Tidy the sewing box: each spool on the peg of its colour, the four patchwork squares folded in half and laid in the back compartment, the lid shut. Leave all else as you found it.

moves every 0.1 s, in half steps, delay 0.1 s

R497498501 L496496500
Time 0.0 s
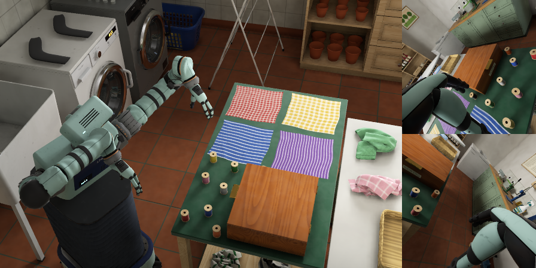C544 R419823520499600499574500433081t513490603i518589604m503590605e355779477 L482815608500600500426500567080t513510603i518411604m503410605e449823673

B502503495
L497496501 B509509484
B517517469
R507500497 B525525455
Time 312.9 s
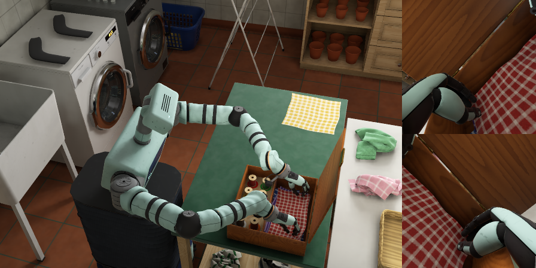C544 R566878503523597493593476471009t512529605i518550605m503551605e471821475 L581878548522597493407523529010t513472605i517450605m503449606e520840628

R487484495503500511500 L489482507503500511500
R485482494503500514500 L488482509505500512500
R487480495503500514500 L488480509505500512500
R487482495505500512500 L488480509505500512500
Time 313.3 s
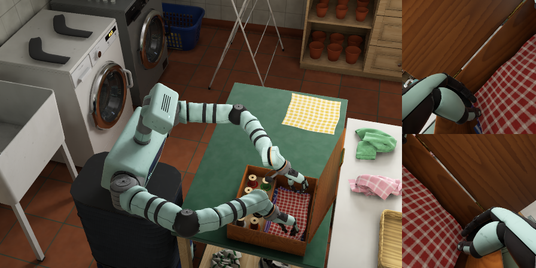C544 R563875502514599496594486471009t512529605i518550605m503551605e470819475 L578875550514599495406515529010t513472605i517450605m503449606e520837628

R487482495505500512500 L489482507505500512500
R489484496503500511500 L490484506503500511500
L492488505
L496494502502500501500
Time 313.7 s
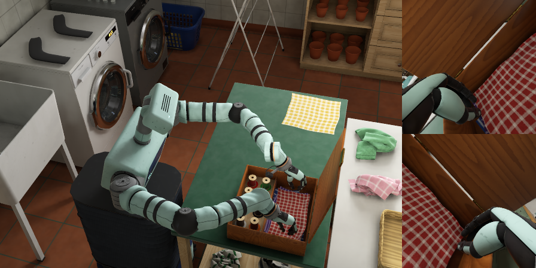C544 R561872501506600498595494470009t512529605i518550605m503551605e470816474 L576872551506600498405506530010t513472605i517450605m503449606e520834628

hold
hold
hold
Lt512495499i501489502m500496501
Lt531482492i502465499m500482504
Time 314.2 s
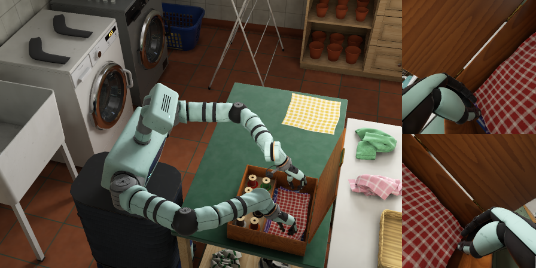C544 R561872501506600498595494470009t512529605i518550605m503551605e470816474 L576872551506600499405506530010t513472605i517450605m503449606e520834628

Lt540467480i504447489m500447498
Lt531457468i504442475m500433485
Lt506454462i503462478m501442476
Lt496470474i501481484
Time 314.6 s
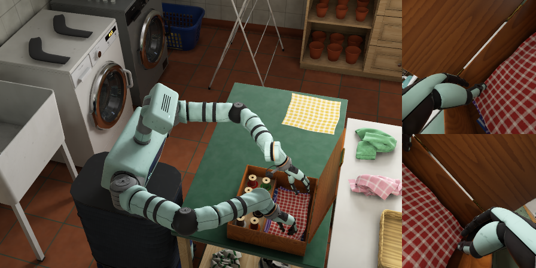C544 R561872501506600498595494470009t512529605i518550605m503551605e470816474 L576872551506600499405506530031t554445589i521399598m503403607e520834628

R497496501 Lt492484486i500495495m501489492
Lt494496498i500501500m500498498
Lt495505507i502508507m500536510
Lt490512513i502517513m500574491
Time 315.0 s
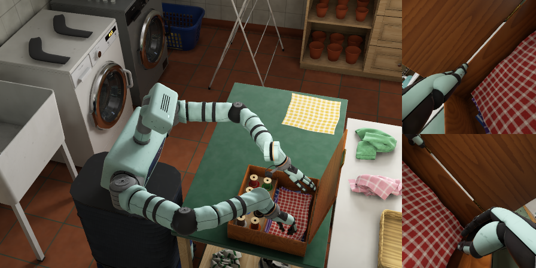C544 R561872501506600498595494470009t512529605i518550605m503551605e470816475 L576872551506600499405506530018t550415563i522384586m504385598e520834628

Lt484517514i500520514m500577461
Lt484514509i500519513m501548451
Lt488509504i501514508
R497496501 Lt493503501i502507503
